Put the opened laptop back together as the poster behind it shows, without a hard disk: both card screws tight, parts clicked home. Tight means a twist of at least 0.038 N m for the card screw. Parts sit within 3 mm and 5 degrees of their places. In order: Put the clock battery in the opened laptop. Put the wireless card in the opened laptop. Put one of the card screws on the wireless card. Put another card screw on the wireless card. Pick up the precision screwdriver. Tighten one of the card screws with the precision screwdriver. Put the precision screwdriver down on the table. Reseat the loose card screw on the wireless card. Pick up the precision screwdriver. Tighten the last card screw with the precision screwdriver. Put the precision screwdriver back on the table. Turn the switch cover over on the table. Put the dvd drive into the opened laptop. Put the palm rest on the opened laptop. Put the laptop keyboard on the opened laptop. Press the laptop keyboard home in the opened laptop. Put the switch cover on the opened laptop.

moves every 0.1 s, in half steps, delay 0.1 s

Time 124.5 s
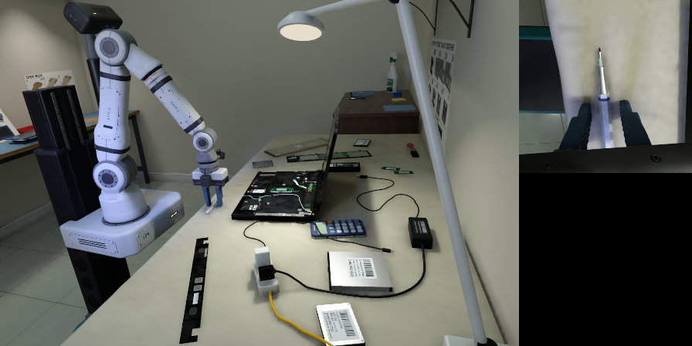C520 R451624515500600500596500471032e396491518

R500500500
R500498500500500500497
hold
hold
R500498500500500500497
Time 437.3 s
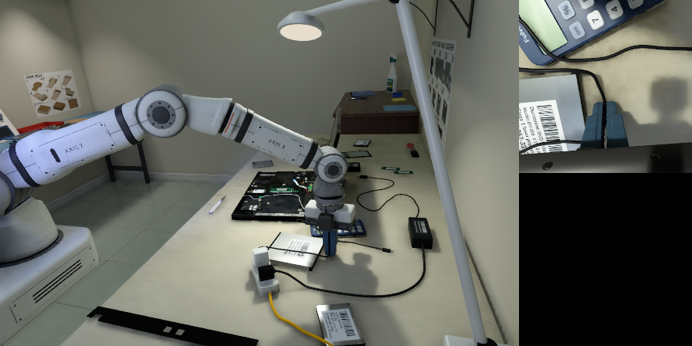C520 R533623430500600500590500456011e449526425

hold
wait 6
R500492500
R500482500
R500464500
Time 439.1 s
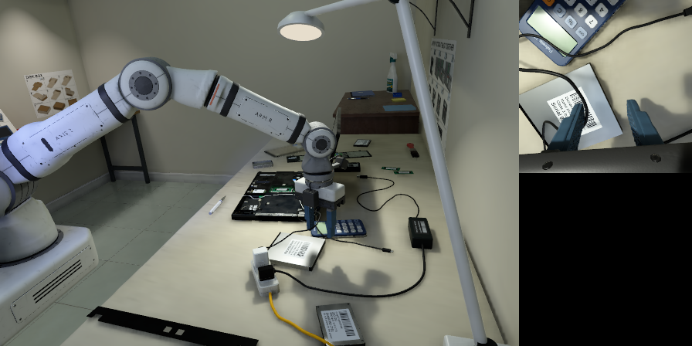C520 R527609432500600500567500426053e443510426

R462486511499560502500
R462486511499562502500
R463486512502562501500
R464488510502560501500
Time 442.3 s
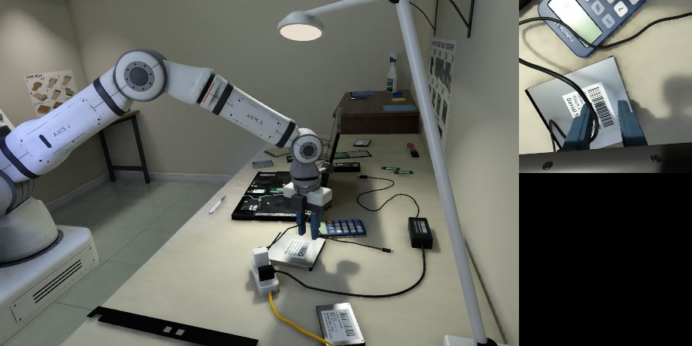C520 R521613436500600500575500434028e441507428

R499504497500498500494
R498510495500496500500
R495518492500494500500
R493522491500492500500
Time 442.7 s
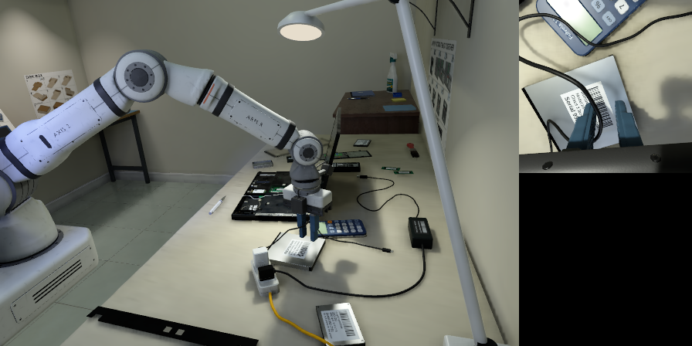C520 R520614435500600500577500436022e441508428

R495524490500490500500
R495522490500492500500
R496520494
R497516497500498500500
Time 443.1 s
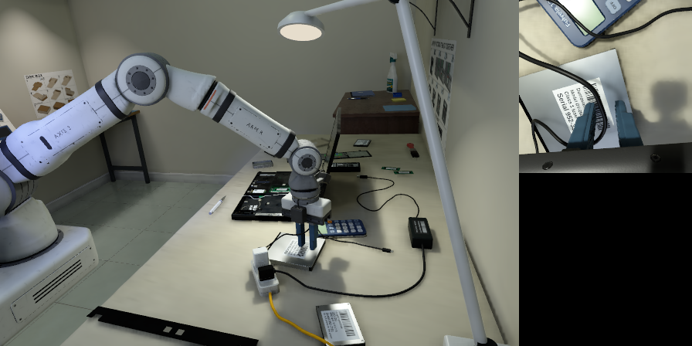C520 R519620433500600500580500440022e442509427

R498512499
R500506500
hold
hold
R497504503
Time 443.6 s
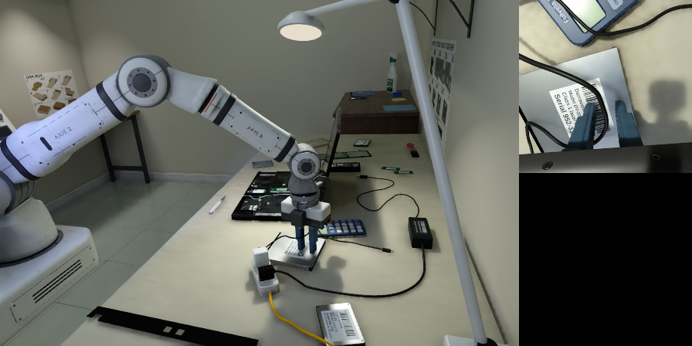C520 R519621432500600500581500441022e443510427

R494504504
R486504510
R478504513500500500500
R475504514
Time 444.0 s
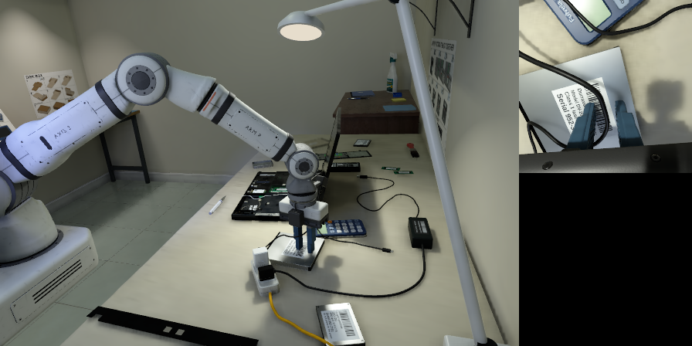C520 R517621434500600500581500441022e442509427

R474504514
R474504514
R475504514
R481504512
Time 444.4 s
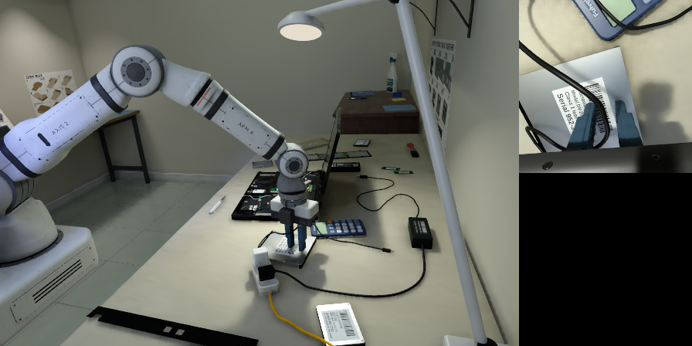C520 R511621437500600500581500441022e439504429

R486504508
hold
hold
hold
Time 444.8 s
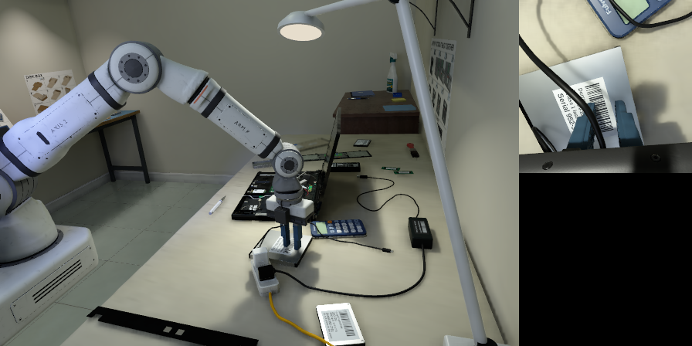C520 R510621437500600500581500441022e439503430

R492504505
R486504510
R475504514
R470504517
R463504520
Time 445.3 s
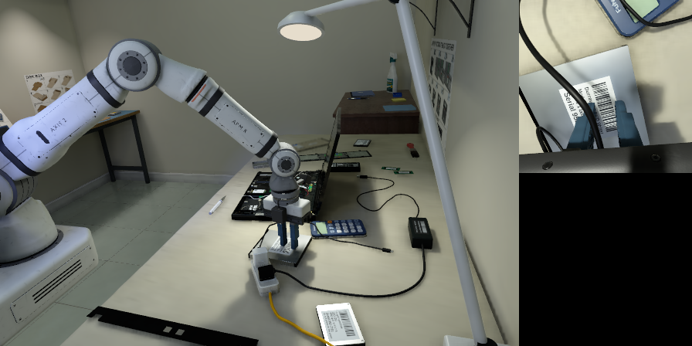C520 R507621440500600500581500441022e437501431

R462504522
R459504523
R462504522
R460504521
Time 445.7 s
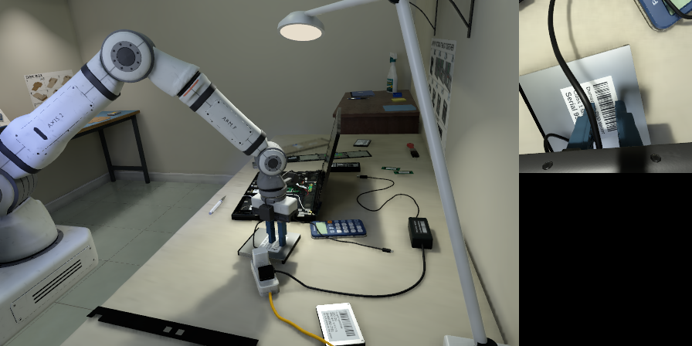C520 R499621444500600500581500441022e433496434

R460504521
R461504519
R459504517
R459504517
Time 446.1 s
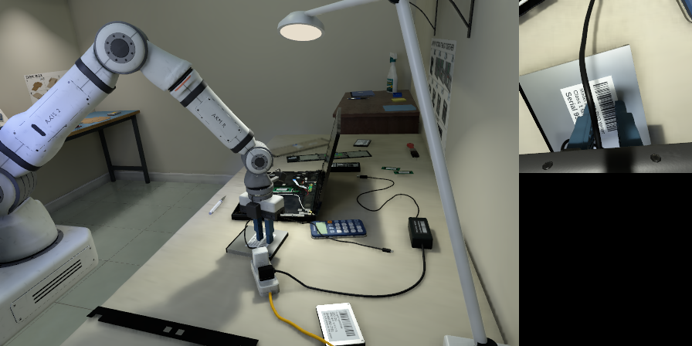C520 R492621448500600500581500441022e431493436

R459504517
R462504516
R462504516
R463504514
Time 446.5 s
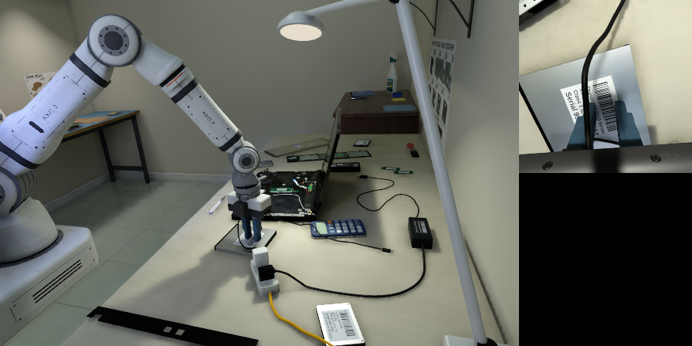C520 R484621451500600500581500441022e427490438

R463504512
R466504511
R468504511
R475504510
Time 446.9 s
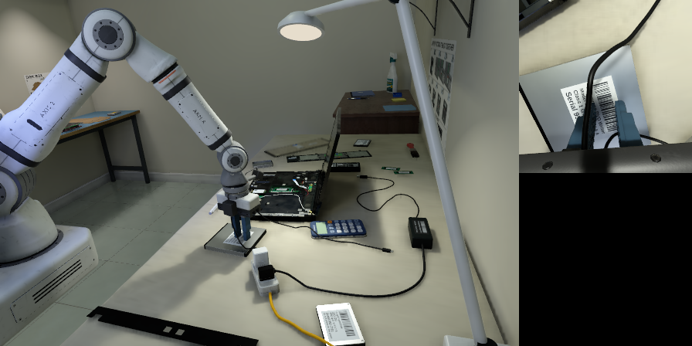C520 R476621454500600500581500441022e424487439

R485504507
hold
R496504500
hold
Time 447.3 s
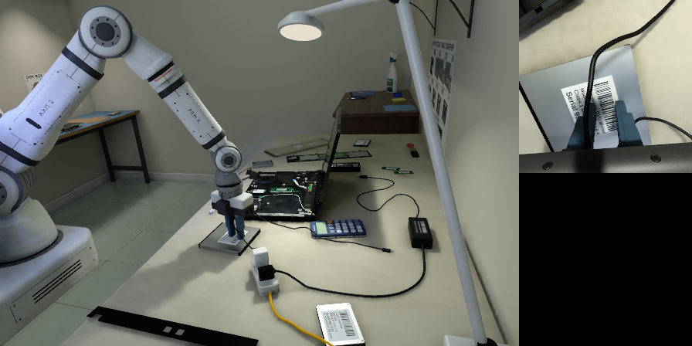C520 R473621455500600500581500441022e423486440

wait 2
R500498500
R502492501
R507482505
R514474508
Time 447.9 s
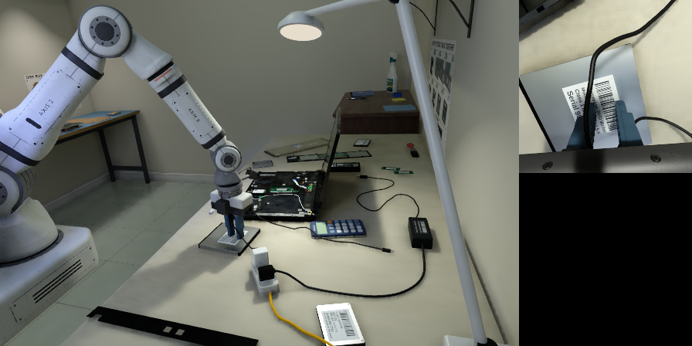C520 R473620455500600500581500441022e422485440

R521472512
R526472516
R528468517
R525464514
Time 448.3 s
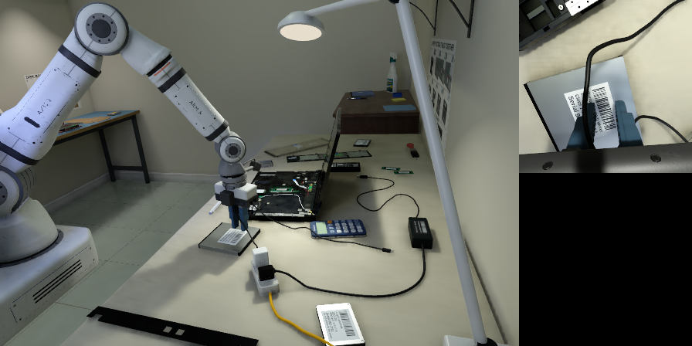C520 R477615458500600500581500441022e421484441

R515456510
R508448507500500500540
R499448504500508500540
R491456501500518500540
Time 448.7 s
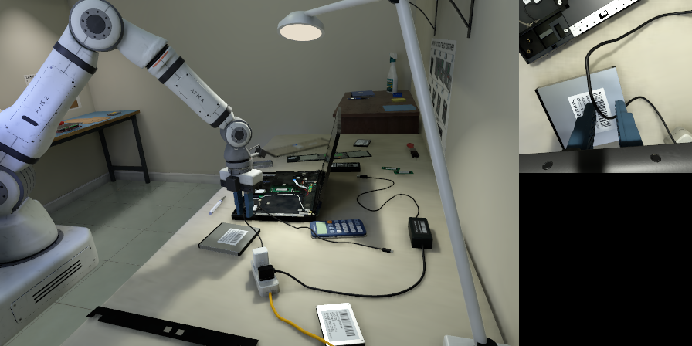C520 R480606460500600500581500441022e418481441

R482472502500536500540
R474486501500550500540
R468494501500558500500
R466496500500560500500
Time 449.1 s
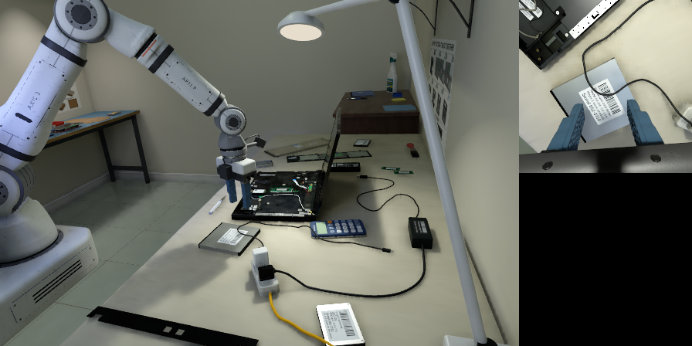C520 R477599460500600500564500423053e413477440

R468496501500562500500
R468498501502562501500
R467496503502560501500
R470496501500554500500
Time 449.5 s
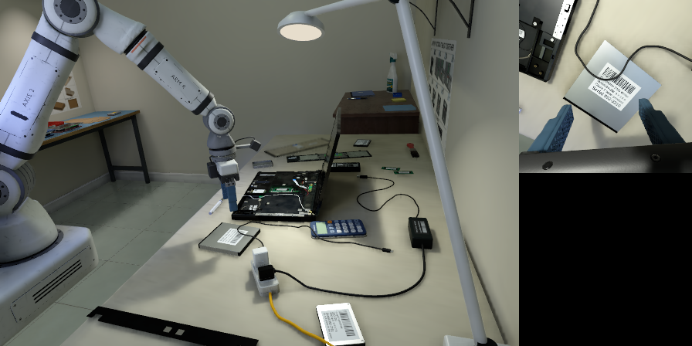C520 R470598461500600500523500403075e408473439

R477498500500542500500
R485500501499528502500
R494500500499514502500
hold
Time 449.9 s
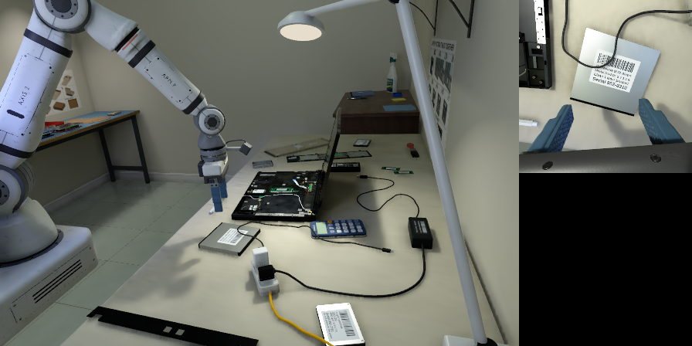C520 R465598461500600500491500400075e405471439

R498500499
hold
R500502500500502500500
R503512497500508500500
